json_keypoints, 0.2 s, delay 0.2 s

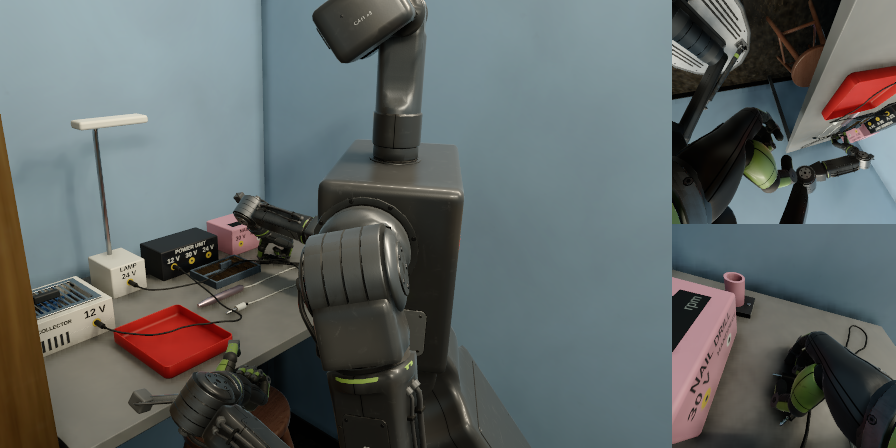R 396 -676 -4, 21 -22 -95, -73 -68 -1, 15, tips 17 26 107, 17 68 108, 6 43 74, -10 41 66, -21 39 60. L 260 -32 98, 11 -97 19, 12 21 97, 14, tips 17 -27 106, 17 -67 107, 7 -44 74, -10 -41 66, -22 -39 59. Base. Camera -28 733 624, 16 -93 -33, -98 -18 2
{"right": {"points": [370.7, -650.4, 110.5, 409.2, -664.4, -3.7, 383.7, -688.0, -4.1], "thumb": [17.1, 25.8, 106.6], "index": [17.3, 67.7, 107.7], "middle": [6.2, 43.4, 74.2], "ring": [-9.5, 40.6, 66.2], "little": [-21.1, 38.9, 59.5]}, "left": {"points": [246.9, 85.3, 75.0, 262.4, -28.2, 114.6, 258.3, -35.2, 81.5], "thumb": [17.0, -26.6, 106.2], "index": [17.4, -67.4, 107.5], "middle": [6.7, -44.0, 73.6], "ring": [-9.7, -40.6, 65.8], "little": [-21.7, -39.2, 59.0]}, "base": [0.0, 0.0, 0.000]}

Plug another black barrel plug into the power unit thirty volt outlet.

{"right": {"points": [360.2, -661.0, 107.8, 402.7, -674.7, -4.9, 380.1, -700.1, -5.2], "thumb": [17.0, 26.1, 106.8], "index": [17.2, 67.3, 108.0], "middle": [6.2, 43.3, 74.3], "ring": [-9.5, 40.7, 65.8], "little": [-20.9, 38.8, 59.5]}, "left": {"points": [246.7, 84.9, 75.0, 262.2, -28.5, 114.9, 258.2, -35.6, 81.4], "thumb": [17.3, -26.0, 106.3], "index": [17.4, -67.5, 107.4], "middle": [6.7, -44.0, 73.3], "ring": [-9.8, -40.8, 65.3], "little": [-21.4, -39.3, 58.6]}, "base": [-0.1, 0.0, 0.000]}
